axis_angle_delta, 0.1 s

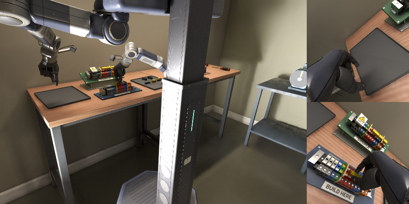R 415 -1 897, 3 0 -100, 100 0 3, 0, tips 15 36 124, 16 58 125, 7 43 72, -10 40 64, -21 39 57. L 445 357 948, 1 0 -100, -100 0 -1, 28, tips 15 -17 125, 15 -77 125, 6 -43 74, -10 -40 66, -21 -39 59. Base. Camera -579 570 1235, 70 -60 -39, -65 -76 3

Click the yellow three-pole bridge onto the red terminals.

right position: 0.1 0.0 0.2; thumb: 0.1 1.4 -0.5; index: 0.2 -1.3 -0.5; middle: 0.0 0.0 -0.3; ring: 0.0 0.0 -0.3; little: 0.1 0.0 -0.2
left position: 0.0 0.0 0.0; gripper: 2.8; thumb: 0.0 0.1 -0.1; index: 0.0 0.0 0.0; middle: 0.0 0.0 0.0; ring: 0.0 0.0 0.0; little: 0.0 0.0 0.0
base: 0.0 0.0 0.0
